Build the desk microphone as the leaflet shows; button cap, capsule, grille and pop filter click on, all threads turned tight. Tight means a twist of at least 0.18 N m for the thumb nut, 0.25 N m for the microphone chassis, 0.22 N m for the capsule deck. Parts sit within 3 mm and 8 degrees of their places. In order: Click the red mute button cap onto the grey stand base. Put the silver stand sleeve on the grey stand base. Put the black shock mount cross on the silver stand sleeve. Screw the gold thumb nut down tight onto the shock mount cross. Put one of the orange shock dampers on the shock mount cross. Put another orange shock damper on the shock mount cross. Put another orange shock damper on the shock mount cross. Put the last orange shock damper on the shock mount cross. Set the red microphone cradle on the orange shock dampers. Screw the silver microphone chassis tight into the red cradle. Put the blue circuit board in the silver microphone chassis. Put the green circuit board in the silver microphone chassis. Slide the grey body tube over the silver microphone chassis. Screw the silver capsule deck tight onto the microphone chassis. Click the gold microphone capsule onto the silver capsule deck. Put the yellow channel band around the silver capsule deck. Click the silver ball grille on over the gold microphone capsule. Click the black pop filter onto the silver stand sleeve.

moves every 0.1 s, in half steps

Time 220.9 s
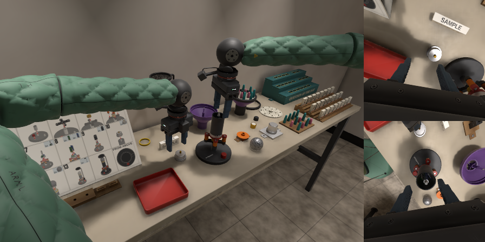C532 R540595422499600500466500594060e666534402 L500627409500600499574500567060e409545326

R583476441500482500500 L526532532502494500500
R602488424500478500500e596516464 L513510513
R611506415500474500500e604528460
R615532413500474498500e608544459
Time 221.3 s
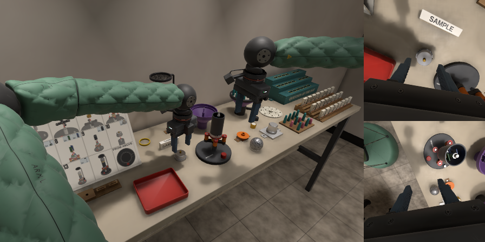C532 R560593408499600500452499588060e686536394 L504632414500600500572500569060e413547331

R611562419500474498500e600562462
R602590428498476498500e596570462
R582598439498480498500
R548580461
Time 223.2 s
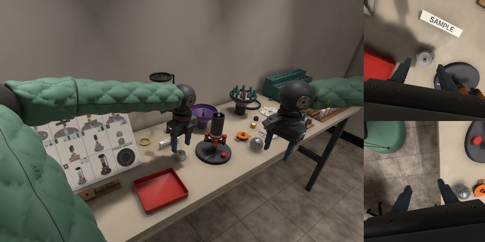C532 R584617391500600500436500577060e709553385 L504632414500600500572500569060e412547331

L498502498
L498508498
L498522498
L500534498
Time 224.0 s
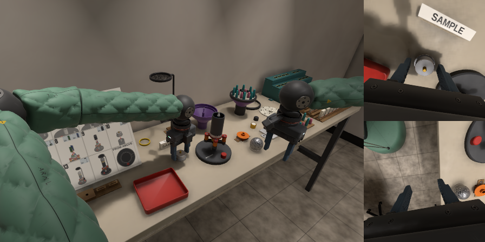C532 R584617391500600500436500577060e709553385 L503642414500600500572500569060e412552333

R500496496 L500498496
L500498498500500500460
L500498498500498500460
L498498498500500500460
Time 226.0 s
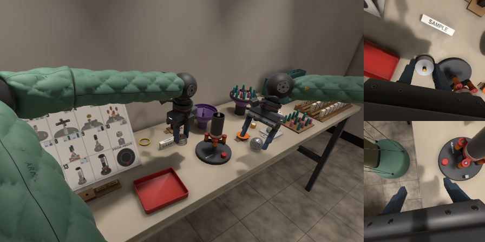C532 R567618409466590472438501578085e706564390 L504619414500600500571500570039e413541329

R416498593463504552500 L551384511500458500500e549440519
R425496585465504548500 L587386521500430500500e581426539
R434494574469504544500 L618386527500408500500e607416550
R457494547482502529500 L624396529500404500500e617420549
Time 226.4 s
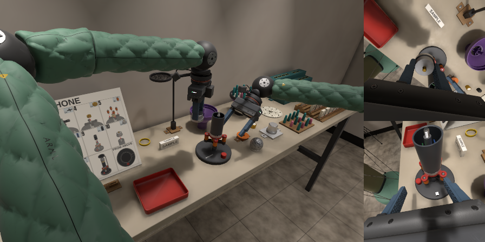C532 R551618428439563452439501579085e698578398 L521595419500600499531501595039e429524334

R479496519493502514500 L608418524500414500500e609436539
R490494503 L571468512500440500500
L534516504502468500500
R494496498500500500500 L508534502502488498500
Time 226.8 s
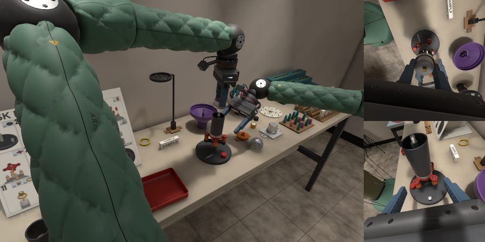C532 R548618431435557451440500580085e696581400 L538588423499600499486501599039e444514339

L500522500
L498508498
hold
hold
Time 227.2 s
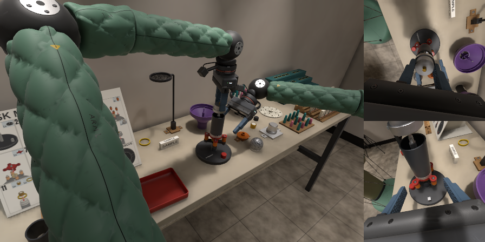C532 R548618431435557450440500580085e696581400 L538591423500600499485501599039e444516340

L500496498
hold
R496500496 L498498498
R494504492
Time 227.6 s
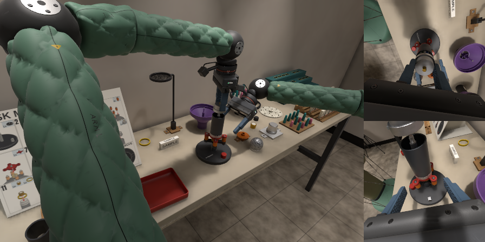C532 R548618431435557450440500580085e696581400 L538591423500600499485501599039e444516340

R485512485
R477518479
R473520478
R475520478
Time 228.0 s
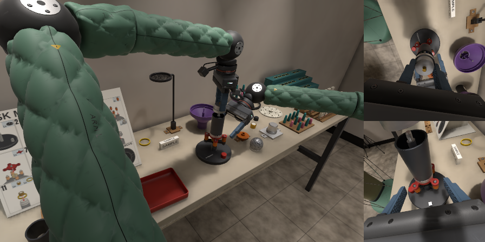C532 R544622427435557450440500580085e694582401 L538591423500600499485501599039e444516340

R481514483
R489506489
R496500496
hold
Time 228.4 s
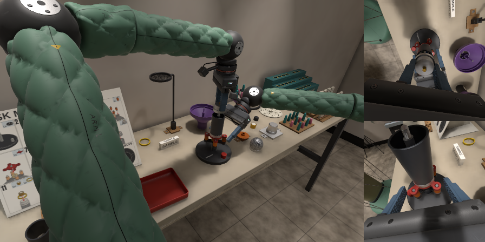C532 R541625425435557450440500580085e693583402 L538591423500600499485501599039e444516340

R498496498500500500460
R498496498500500500460
R498496498500500500460
R500498498500500500460
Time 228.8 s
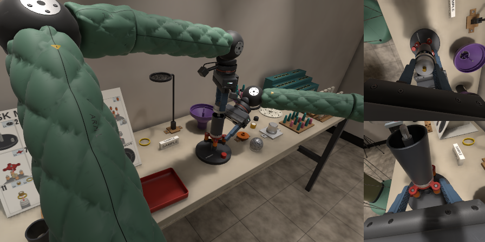C532 R541624426435557450440500580066e692583402 L538591423500600499485501599039e444516340

R500498496500500500490
R500498496500500500490
R500498496500500500490
hold
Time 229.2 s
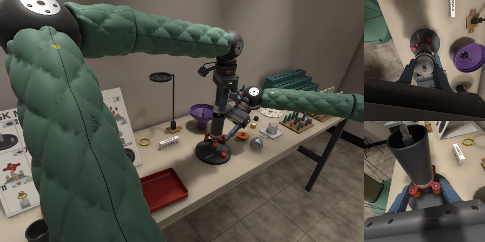C532 R541624425434557451440500580066e693583402 L538591423500600499485501599039e444516340

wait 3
L498498496
L498502496
L498510498
L500516498
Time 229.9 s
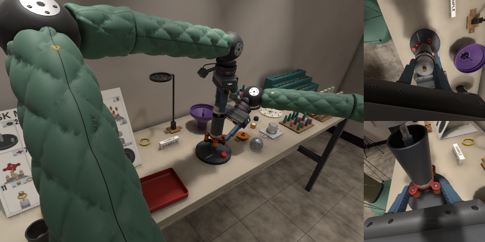C532 R541624425434557451440500580066e693583402 L538593423500600500485500599039e443516341

L500516496
L498510496
hold
L498500496
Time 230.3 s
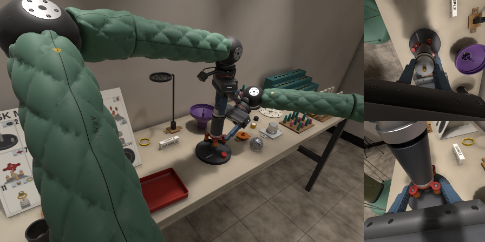C532 R541624425434557451440500580066e693583402 L538595423500600500485500599039e443518341

hold
hold
L498500496498522500500
L498500496500550500500e499530520
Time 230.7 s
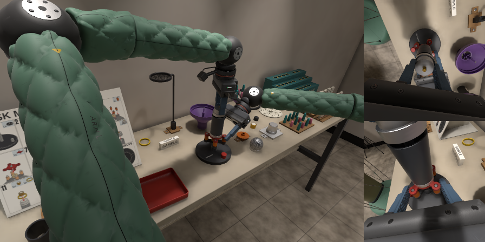C532 R541624425434557451440500580066e693583402 L538595423500600500491500600039e443518342

L498500496500582500500
L498500496498604500500e490554529
L498500498498616500500
L498500498500618500500e490556527
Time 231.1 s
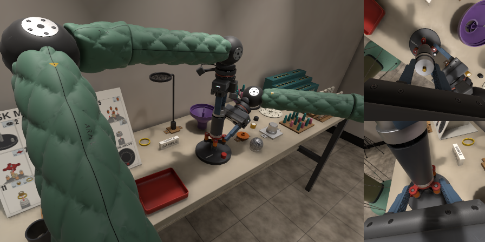C532 R541625425434557450440500580066e693583402 L538595423500600500557500582039e439526345

L498500496500618500500
L498500496500616500500e493554524
L498500498498618500500
L498500498498618500500e497550522
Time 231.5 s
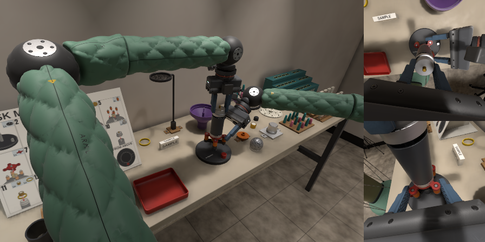C532 R541625426434557451440500580066e693583402 L538595423500600500599500511039e436536348

L500500498500618500500
L500500496500618500500e497548520
L498500496500614500500
L498500498498614500500e501546520
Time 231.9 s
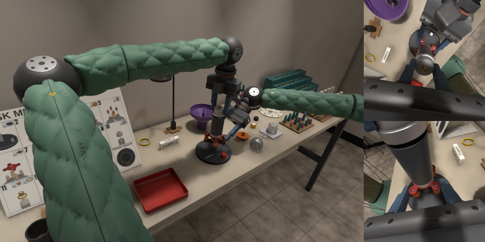C532 R541625426434557451440500580066e693583402 L538595423500600501580501440039e434544350

L500500498498612500500e503540518
L500500496500612500500
L500500496500610500500e503540516
L500502496500614500500
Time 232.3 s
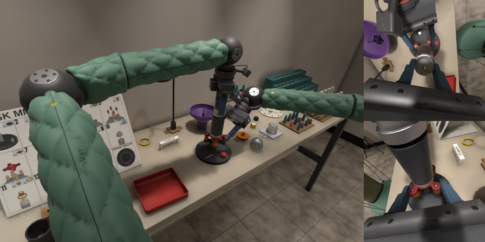C532 R541625426434557451440500580066e693583402 L538595423500600501500501400039e434550352

L500502496498610500500e505538516
L500500496498612500500
L500502496500610500500e505536514
L500502496500614500500
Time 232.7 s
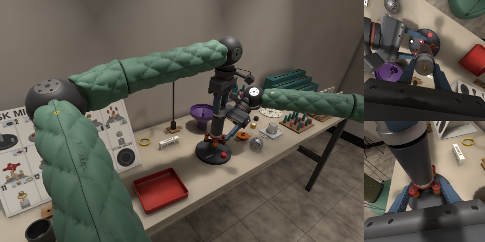C532 R541625426434557451440500580066e693583402 L538595423501600501427501432039e433556353

L500502496498612500500e507532514
L500502496498612500500
L500502496500612500500
L500502496500610500500e507532512
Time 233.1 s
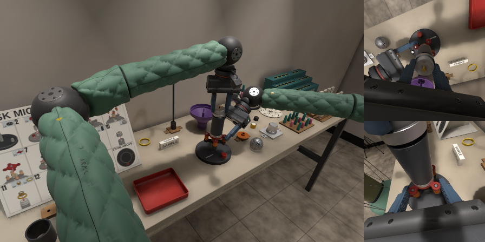C532 R541625425434557451440500580066e693583402 L538595423501600501400501507039e433562355

L500502496498602500500
L500502496500586500500
L498500496500558500500
L498500496498530500500
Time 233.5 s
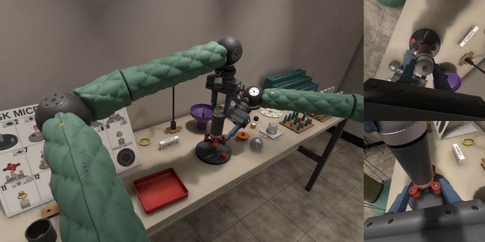C532 R541625425434557451440500580066e693583402 L538595423501600500422500563039e434565356

hold
hold
L500502496500500500513
Le504502504
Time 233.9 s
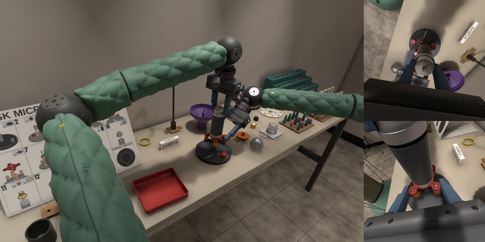C532 R541624425434557451440500580066e693583402 L538595423501600500425500566043e434566356

hold
hold
hold
L498496496500482500500
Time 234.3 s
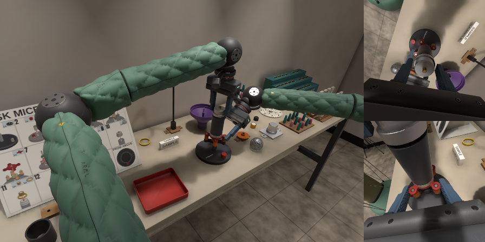C532 R541625425434557451440500580066e693583402 L538596423501600500424501565052e434565356

L498496496500458500500
L500496498500430500500
L500496498500406500500e506488502
L500496498500392500500
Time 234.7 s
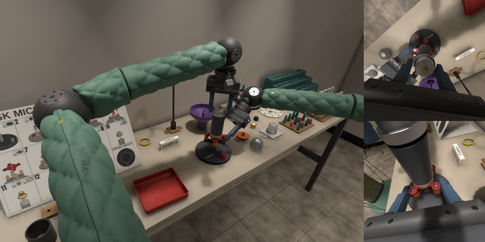C532 R541625425434557451440500580066e693583402 L538596423501600500401501513052e434563355

L498496496500390500500e504482498
L498496496500390500500
L498496498500390500500e506482500
L500496498500390500500
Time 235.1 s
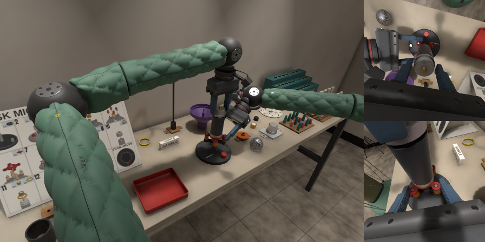C532 R541625425434557451440500580066e693583402 L538596423501600500422501437052e433558354

L500496498500388500500e508478500
L498498496500390500500
L498494498500390500500
L498496498500390500500e508480500
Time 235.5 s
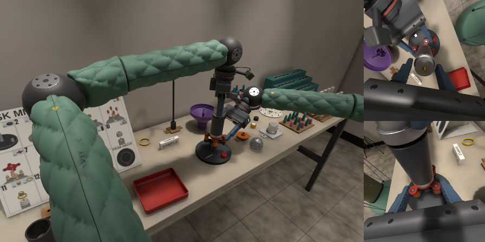C532 R541624425434557451440500580066e693583402 L538596423500600500492500400052e433552352

L498496498500388500500
L500496496500388500500e510476497
L500498496500388500500
L500496498500392500500e512476499
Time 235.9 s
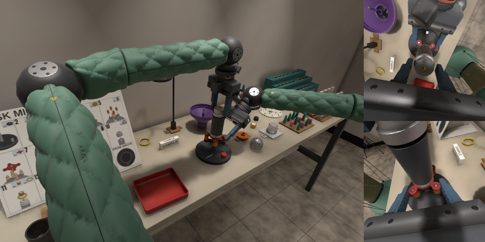C532 R541624425434557451440500580066e693583402 L538596423500600500567500426052e434545350

L498496498500388500500
L498494496500388500500e512474497
L498498496500390500500
L500496498500392500500e514474497
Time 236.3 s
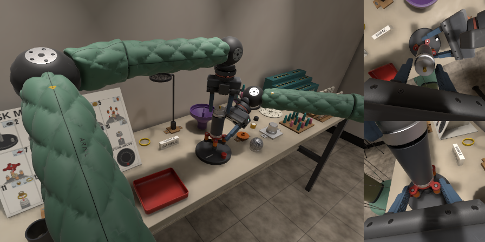C532 R541624425434557451440500580066e693583402 L538596423500600500600500499052e436538348

L500496498500392500500
L500496496502390500500e516470495
L498496496502390500500
L498496496500410500500e516476499
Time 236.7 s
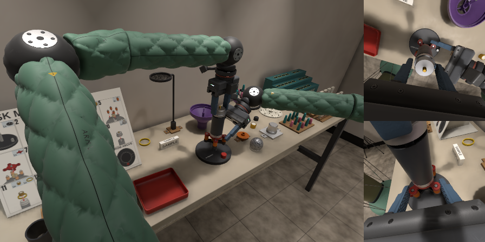C532 R541624425434557451440500580066e693583402 L538595423499600500577500564052e438530346

L500496498500430498460
L500498498500460500460
L498496498500484500460
hold
